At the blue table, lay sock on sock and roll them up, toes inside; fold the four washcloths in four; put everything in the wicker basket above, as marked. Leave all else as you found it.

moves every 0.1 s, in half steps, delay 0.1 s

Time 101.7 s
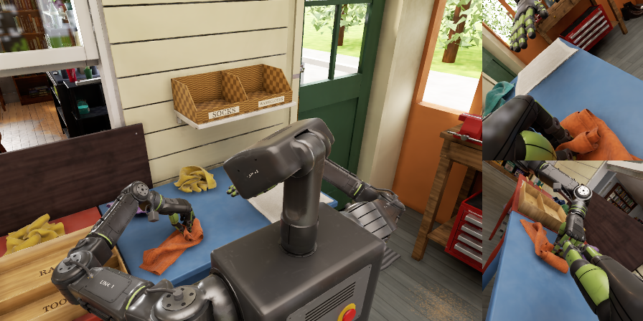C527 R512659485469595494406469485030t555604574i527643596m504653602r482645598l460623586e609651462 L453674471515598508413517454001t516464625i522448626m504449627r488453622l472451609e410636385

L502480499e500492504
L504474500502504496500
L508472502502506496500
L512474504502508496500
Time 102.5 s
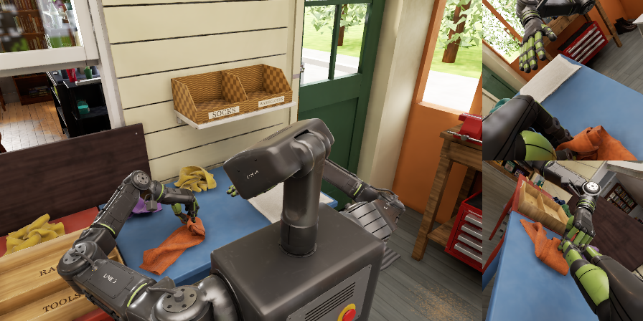C527 R512659485469595494406469485030t555604574i527643596m504653602r482645598l460623586e609651462 L459665473522597508410524464001t516464625i522448626m504449626r488453622l472451609e413633391

L529486508502512496500
L527492509502512496500
L529496508501512494500
L528498506501512494500
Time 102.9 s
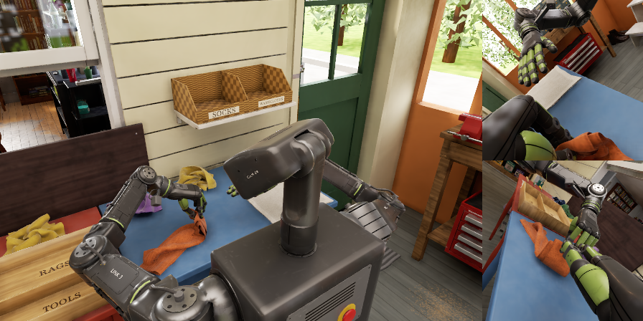C527 R512659485469595494406469485030t555604574i527643596m504653602r482645598l460623586e609651462 L464663475526596508408527471001t516464625i522448626m504449626r488453622l472451609e416633394

L527498504501512494500
L527498504501512494500
L528498506503510493500e520498520
L524498504501510494500
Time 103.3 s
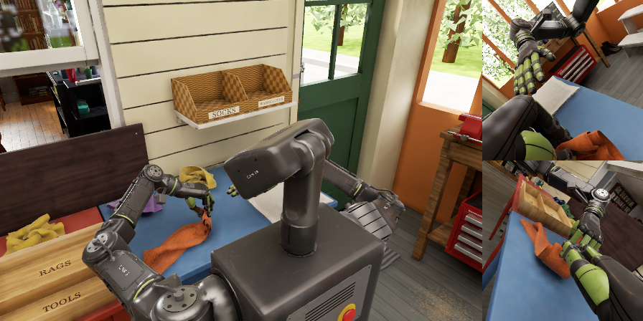C527 R512659485469595494406469485030t555604574i527643596m504653602r482645598l460623586e609651462 L471663477530595506407531480001t517464625i522448626m504449626r488453622l472451609e421634399

L518498503502508496500
L514498500501504497500
L507498500501502497500
L503498498
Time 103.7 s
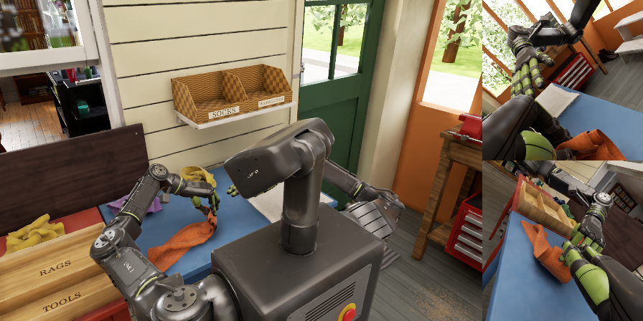C527 R512659485469595494406469485030t555604574i527643596m504653602r482645598l460623586e609651462 L475663478534594505407534485001t517464625i522447626m504449626r488453622l472451609e424634402

hold
hold
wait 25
L496498498
L493496497
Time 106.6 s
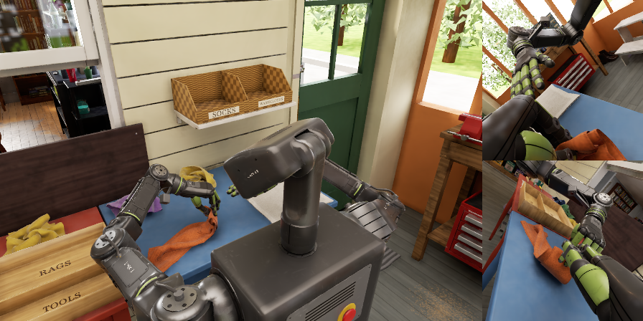C527 R512659485469595494406469485030t555604574i527643596m504653602r482645598l460623586e609651462 L475663478534594505407534485001t517464625i522447626m504449626r488453622l472451609e424635402

L491494496501500497500
L487494494502498496500
L483496492501496494500
L480494491501496494500
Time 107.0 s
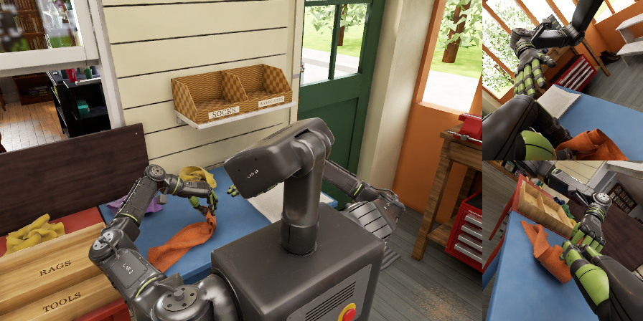C527 R512659485469595494406469485030t555604574i527643596m504653602r482645598l460623586e609651462 L472663477536593506408537484001t517464625i522447626m504449626r488453622l472451609e422635401

L477494493501496494500
L474494493502494492500
L470496491502494492500
L469498489502494492500
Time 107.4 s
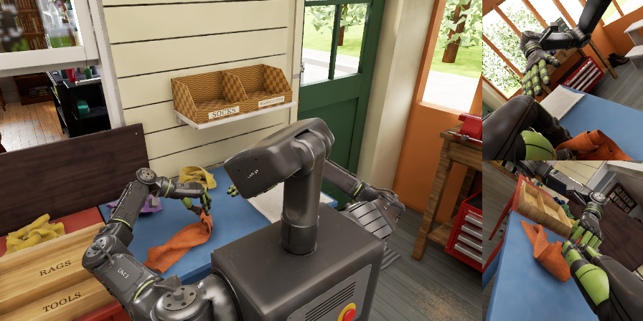C527 R512659485469595494406469485030t555604574i527643596m504653602r482645598l460623586e609651462 L467662476541591509411542480001t517464625i522447626m504449626r488453622l472451609e420637397

L469498489504492491500
L471498488504492491500
L470502486502492492500
L470504486502492492500
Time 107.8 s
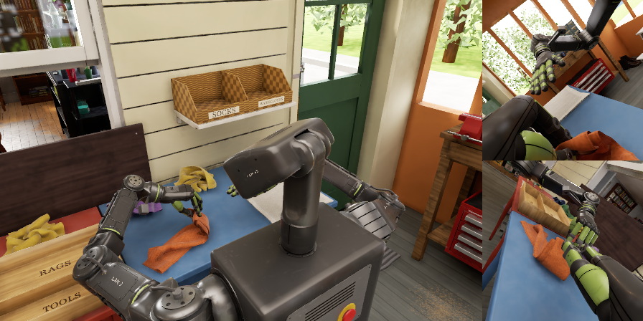C527 R512659485469595494406469485030t555604574i527643596m504653602r482645598l460623586e609651462 L461662475546588513415547477001t517464625i522447626m504449626r488453622l472451609e417640393

L471506488502490492500e483510473
L473508487504490491500
L473512484505490492500
L475514483503492493500
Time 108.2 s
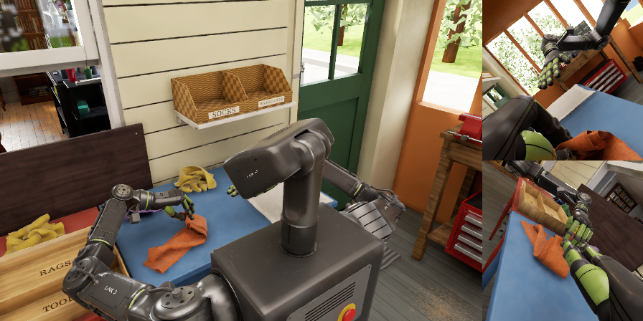C527 R512659485469595494406469485030t555604574i527643596m504653602r482645598l460623586e609651462 L455664472550584519421554471000t516464625i522447626m504449627r488453622l472451609e412644385

L475514483503492493500
L477520482502492492500
L480522484503494493500
L488520489503494493500
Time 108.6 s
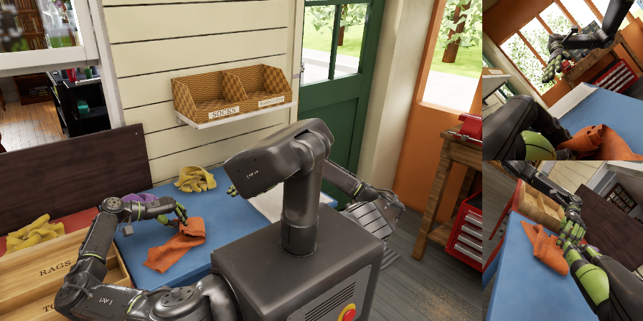C527 R512659485469595494406469485030t555604574i527643596m504653602r482645598l460623586e609651462 L450668469553582523425558468000t516463625i522447626m504449627r488453622l472451609e411647381

L503520498503498493500
L516518506502504496500
L524510511502510499500
L525504510500512500500
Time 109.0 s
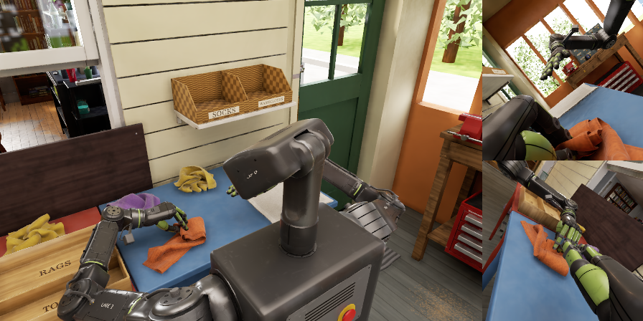C527 R512659485469595494406469485030t555604574i527643596m504653602r482645598l460623586e609651462 L452672470556579524427561469000t516463625i522447626m504449627r488453622l472451609e412651380

L527500509500512500500
L524498508500510500500
L521498508500510500500
L519498507500510500500
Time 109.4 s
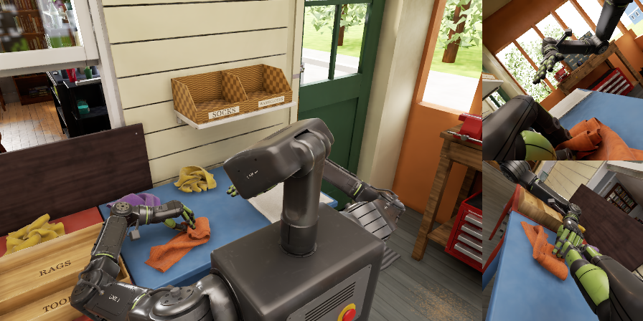C527 R512659485469595494406469485030t555604574i527643596m504653602r482645598l460623586e609651462 L457673472558579519425561475000t516463625i522447626m504449627r488453622l472451609e416651386

L517498504500508500500e510490520
L513498501
L508496502500502500500
L507498500500504500500
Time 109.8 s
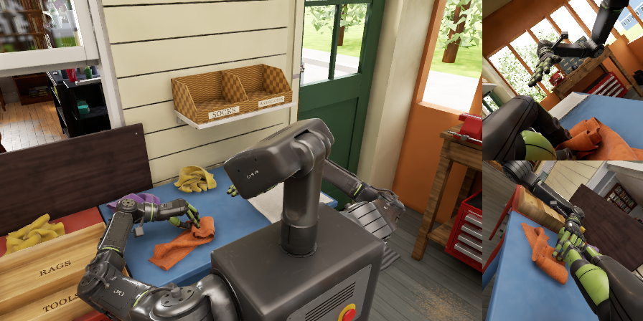C527 R512659485469595494406469485030t555604574i527643596m504653602r482645598l460623586e609651462 L460673473559579516424561479000t516463625i522447626m504449627r488453622l472451609e418649390

hold
hold
hold
R502498496 L499496498
R506498498 L501494497
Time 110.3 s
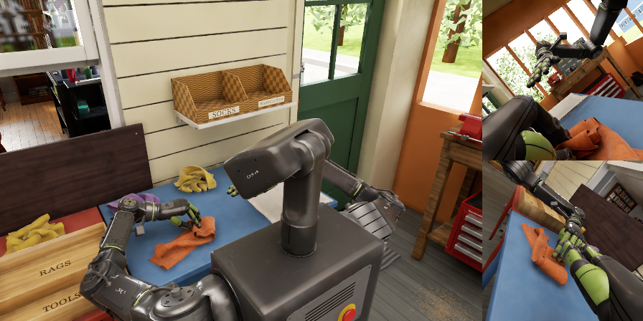C527 R512659485469595494406469485030t555604574i527643596m504653602r482645598l460623586e609651462 L461673473559579515423561480000t516463625i522447626m504449627r488453622l472451609e419649391

R513496499502500499500 L503490498502502499500
R519496500 L504488500
R522498500 L509488499502504499500
R523498499 L512490500
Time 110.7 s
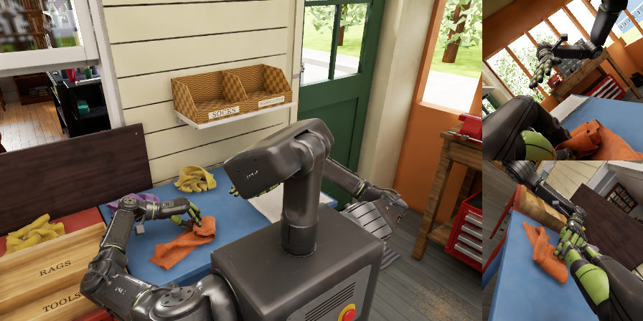C527 R516659486470595495406469485030t555604574i527643596m504653602r482645598l460623586e613649461 L462671474560579515423562481000t516463625i522447626m504449627r488453622l472451609e420649392

R524496501 L513494501500506500500
R524498501503500501500 L515496502500506500500
R525498503 L518498503500506500500
R523498499500500500500 L523498502500506500500
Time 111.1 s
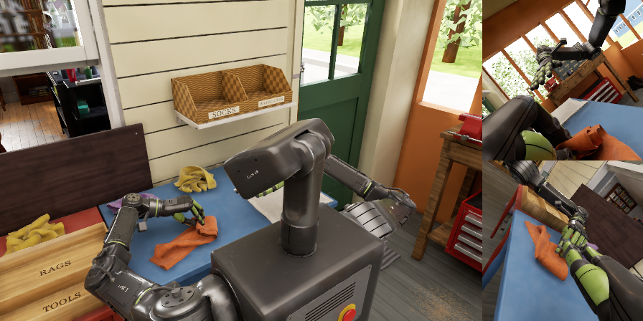C527 R520659486469595496406469485030t555604574i527643596m504653602r482645598l460623586e616648458 L464670474560579513423562484000t517463625i522447626m504449627r488453622l472451609e421648394

R523498502 L523498502500506500500
R523498502 L525498503500506500500
R523498502 L529498505500508500500
R520498502 L531498504500506500500
